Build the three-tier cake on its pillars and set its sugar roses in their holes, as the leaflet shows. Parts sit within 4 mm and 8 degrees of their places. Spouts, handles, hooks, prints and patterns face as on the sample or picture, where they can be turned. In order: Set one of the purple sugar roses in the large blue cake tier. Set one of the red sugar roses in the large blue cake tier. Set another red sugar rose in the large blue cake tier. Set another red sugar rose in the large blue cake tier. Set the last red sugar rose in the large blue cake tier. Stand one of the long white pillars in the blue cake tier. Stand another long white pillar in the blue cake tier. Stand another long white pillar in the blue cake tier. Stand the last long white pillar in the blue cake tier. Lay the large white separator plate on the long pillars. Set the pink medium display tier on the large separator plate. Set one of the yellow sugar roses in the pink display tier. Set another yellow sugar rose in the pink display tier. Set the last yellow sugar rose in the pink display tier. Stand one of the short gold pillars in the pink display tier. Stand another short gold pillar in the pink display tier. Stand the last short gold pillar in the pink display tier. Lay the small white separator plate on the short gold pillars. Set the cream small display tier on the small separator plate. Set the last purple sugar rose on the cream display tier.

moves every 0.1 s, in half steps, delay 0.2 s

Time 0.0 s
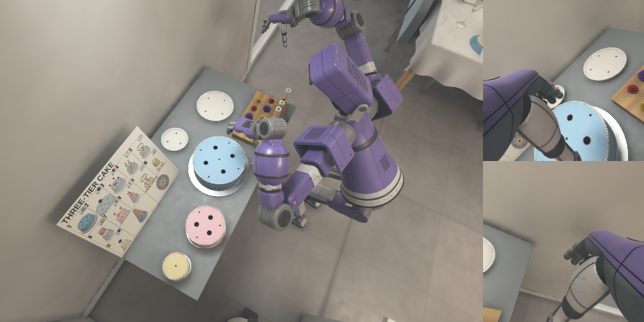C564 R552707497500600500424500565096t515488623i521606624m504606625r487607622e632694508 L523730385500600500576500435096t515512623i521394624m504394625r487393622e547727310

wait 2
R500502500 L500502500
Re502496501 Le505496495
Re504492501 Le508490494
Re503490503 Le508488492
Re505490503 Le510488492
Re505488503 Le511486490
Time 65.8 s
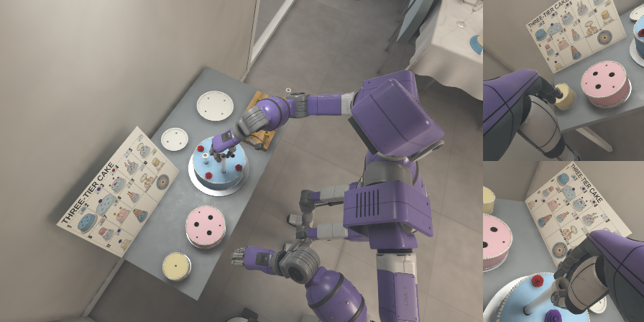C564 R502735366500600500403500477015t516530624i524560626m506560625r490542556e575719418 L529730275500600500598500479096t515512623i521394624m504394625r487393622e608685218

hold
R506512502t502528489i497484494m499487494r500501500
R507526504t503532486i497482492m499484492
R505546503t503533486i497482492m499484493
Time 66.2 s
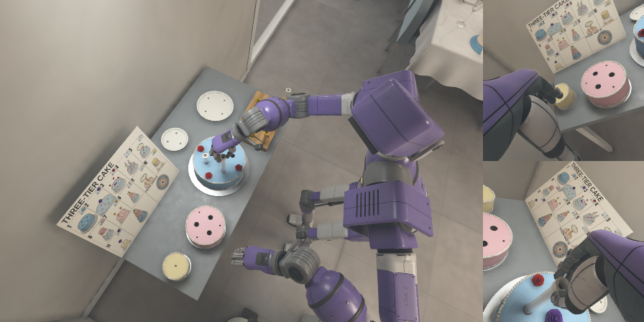C564 R502736366500600500403500477015t515530624i524560626m506560625r490542556e576720418 L529730275500600500598500479096t515512623i521394624m504394625r487393622e608685218

R503564503
R502574501i496483493
R502572501
R502566501
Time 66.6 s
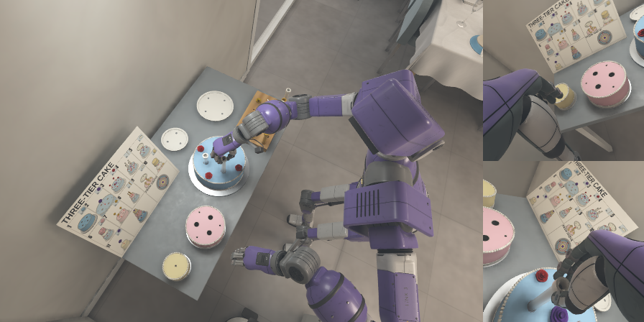C564 R503745367499600500403499477014t515530624i524559625m506559625r490543556e580724419 L529730275500600500598500479096t515512623i521394624m504394625r487393622e608685218

R501554502
R501534502
hold
hold
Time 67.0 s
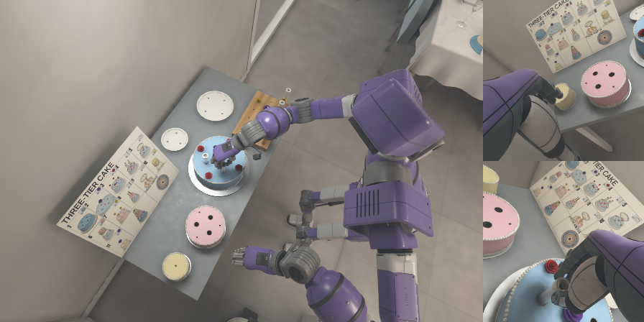C564 R503755367500600500403500477014t515530624i523559625m506559625r490543556e583728418 L529730275500600500598500479096t515512623i521394624m504394625r487393622e608685218

R502508501t502518494i499491497m500492497
R502506501t500499500i500499500m500499500
R502504501i500501500m500501500
R502500501t500499500i499502500m500502500
R502480501t500499500i499502500m500502500
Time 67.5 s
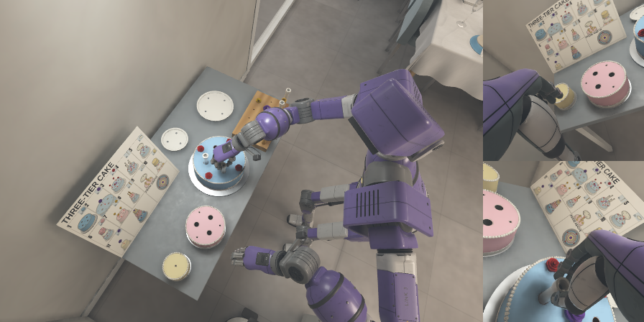C564 R503756367500600500403500477017t515528624i524560626m506560625r490543556e583728418 L529730275500600500598500479096t515512623i521394624m504394625r487393622e608685218

R503458505t500498500i500502500m500502500e487482511
R515436521t500492500i500509500m500509500r500499504e493476527
R530426541500502500500t500488500i500514500m500514500r500497506
R544434559500504500500t500486500i500517500m500517500r500497507
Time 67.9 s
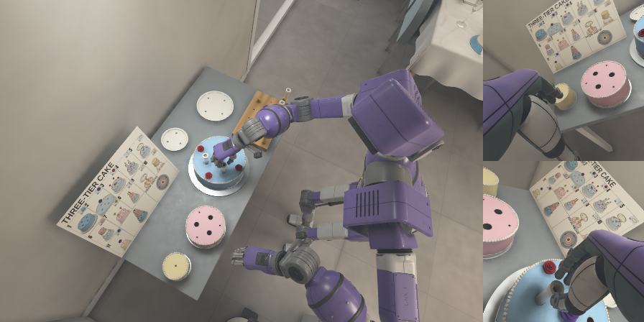C564 R505747368500600500403500477025t515525624i523565626m506565625r490543557e582725421 L529730275500600500598500479096t515512623i521394624m504394625r487393622e608685218

R556444571501504498500t500491500r500499505
R562454579501504498500t500496500r500500504
R562464579500504500500i500501500
R563472581500506500500m501500500r500500502
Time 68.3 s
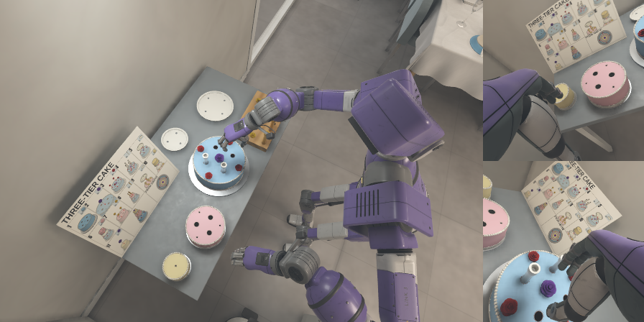C564 R516735383500600500402500480054t515512624i523581626m506581625r490540564e588722433 L529730275500600500598500479096t515512623i521394624m504394625r487393622e608685218

R566478586501506498500
R564484586501506498500
R566488586501504498500
R568494587501504498500
